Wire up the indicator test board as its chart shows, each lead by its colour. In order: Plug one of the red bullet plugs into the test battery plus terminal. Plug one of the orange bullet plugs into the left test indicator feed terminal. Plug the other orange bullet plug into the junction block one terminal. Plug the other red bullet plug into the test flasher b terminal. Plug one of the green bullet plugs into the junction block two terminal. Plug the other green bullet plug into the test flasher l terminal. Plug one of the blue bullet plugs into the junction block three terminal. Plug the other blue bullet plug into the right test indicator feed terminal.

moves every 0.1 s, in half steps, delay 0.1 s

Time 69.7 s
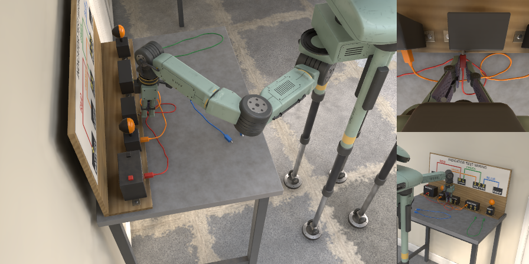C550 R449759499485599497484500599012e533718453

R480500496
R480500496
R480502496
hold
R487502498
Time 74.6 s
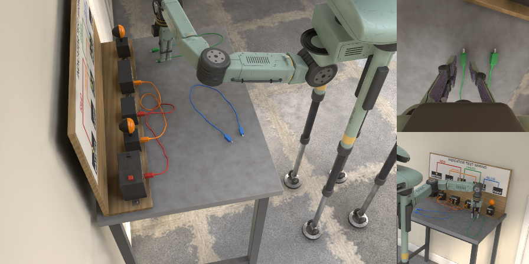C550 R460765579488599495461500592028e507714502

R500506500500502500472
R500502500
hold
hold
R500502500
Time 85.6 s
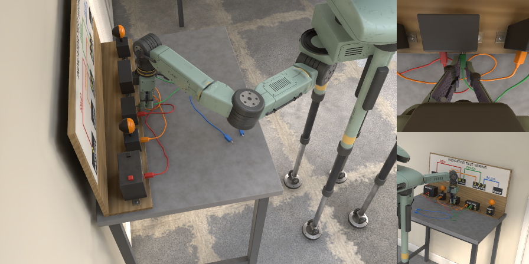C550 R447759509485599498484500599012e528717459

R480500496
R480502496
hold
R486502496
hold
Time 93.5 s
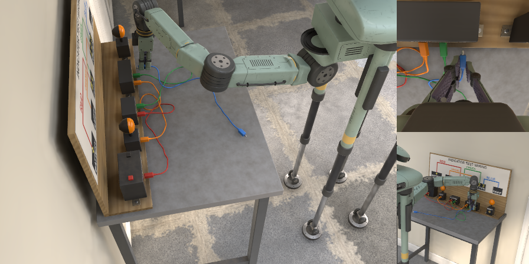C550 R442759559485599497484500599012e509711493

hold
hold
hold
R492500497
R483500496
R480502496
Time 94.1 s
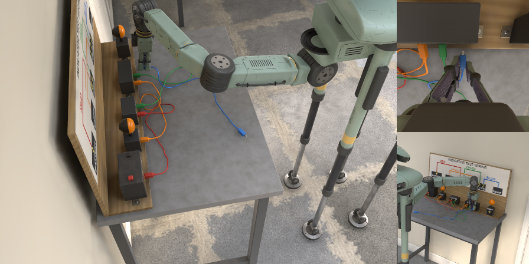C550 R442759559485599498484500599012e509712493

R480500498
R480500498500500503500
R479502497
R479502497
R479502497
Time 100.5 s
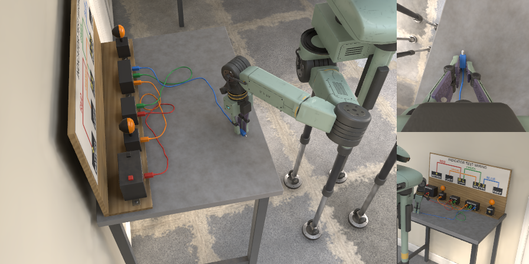C550 R529768484508599489418501442012e594706433

R494470508498504501500
R483450517498510501500
R467436539500522500500
R447436561502534499500
R431452580500542500500
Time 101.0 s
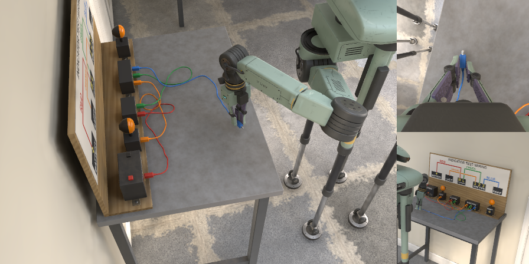C550 R525758488506599488414500450012e588701435

R422470593500548500500
R417488600500552500500
R414496603500554500500
R413500604501556502500
R413502601500556503500
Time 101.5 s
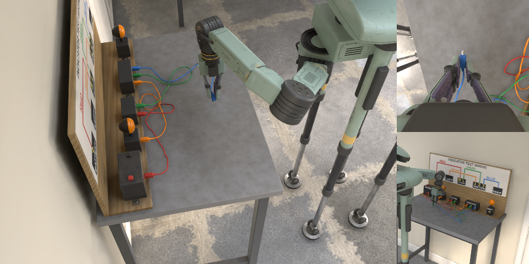C550 R504751513502599486400501492012e554696447

R411502602500556503500
R414502603500554503500
R414502603501554502500
R411502602501556502500
R414502600501554504500
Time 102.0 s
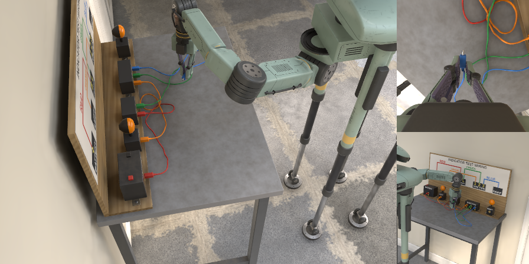C550 R481751541495599487410501543012e526698469

R413500601501554504500
R411502602500556503500
R411504602500556503500
R414506600501554504500
R417512597501552504500
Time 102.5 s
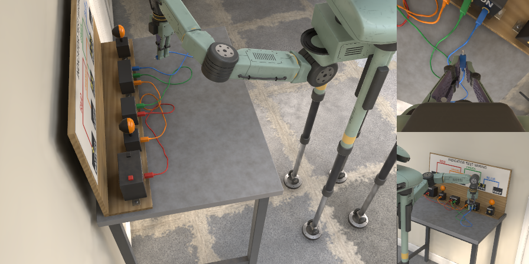C550 R457751568489599491442501582012e510703498

R422524588501548504500
R430534578501544504500
R449536557501532504500
R468530533500518503500
R484520511500508503500
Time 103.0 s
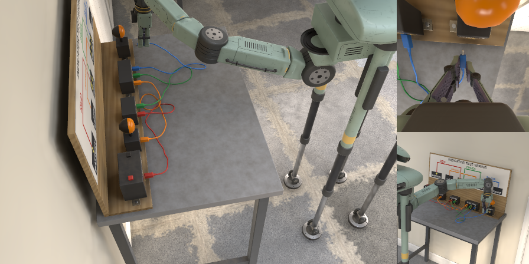C550 R439757591486599497480500598012e506710525

R493510504
R497504500
hold
hold
hold
R492502497
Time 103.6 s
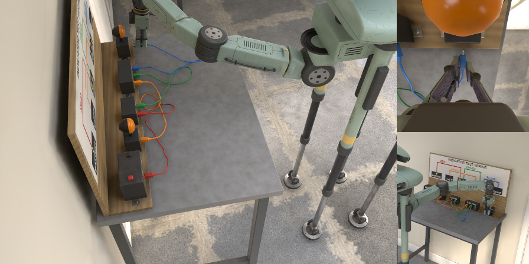C550 R436759593485599497483500599012e506712527

R485502495
R480500496
R480500496
R482500497
R478500495
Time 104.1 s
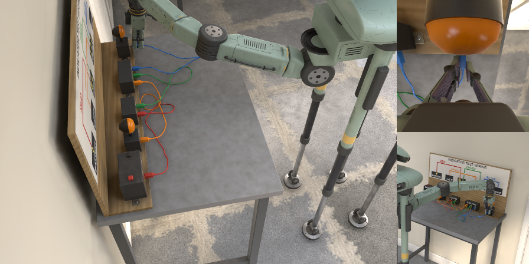C550 R433759592485599497483500599012e506712531

R478502495
R479502497
R486502496
R486502496
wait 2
R496502498
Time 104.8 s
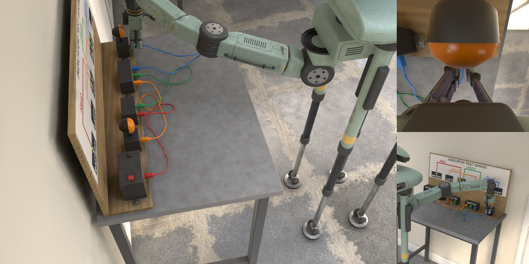C550 R431759592487599497483500599012e506713535

R503502500
R504502499
hold
hold
R503500500499500498516
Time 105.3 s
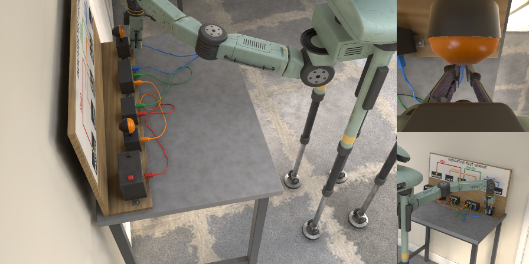C550 R431759591484599498483500599012e506713531

hold
R502500499
hold
hold
R501496502
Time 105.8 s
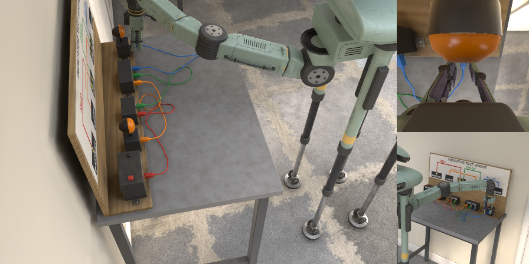C550 R432759591485599497483500599028e506713532

R501490502
R503472497
R509454495
R527430485
R546418474
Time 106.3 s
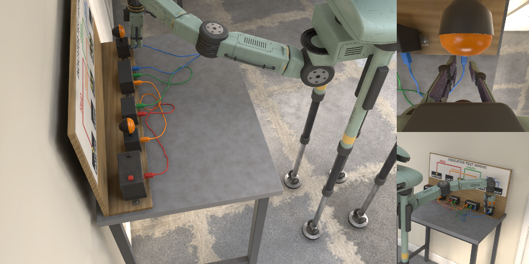C550 R432754591485599497483500599028e507710532

R563424459
R577438452502500499500
R586456447
R585476448
R571490457
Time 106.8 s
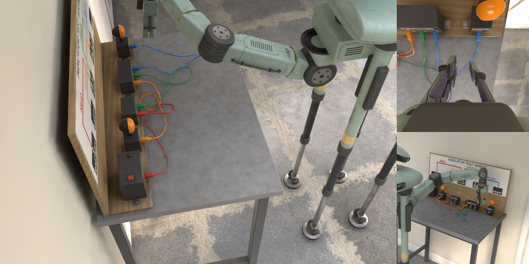C550 R450736581484599498483499599028e510699510

R552498469
R530500482
R513500494
R504500499
hold
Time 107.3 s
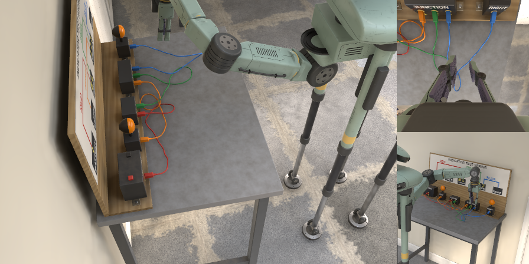C550 R462734573484599498483500599028e513696497

hold
hold
hold
hold
hold
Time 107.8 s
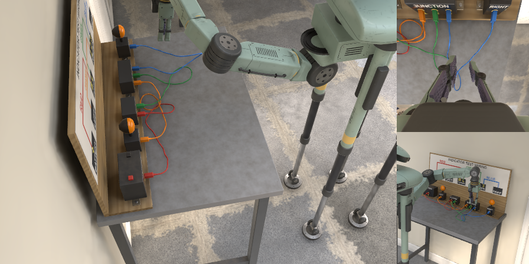C550 R462734573485599498483500599028e513696497

hold
hold
hold
hold
hold
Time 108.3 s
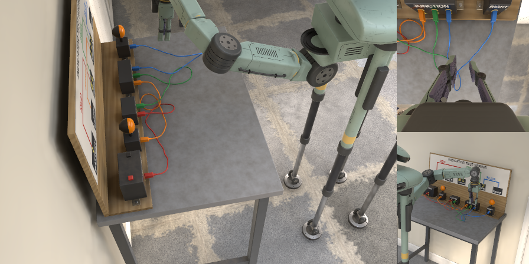C550 R462734573485599498483500599028e513696497

done
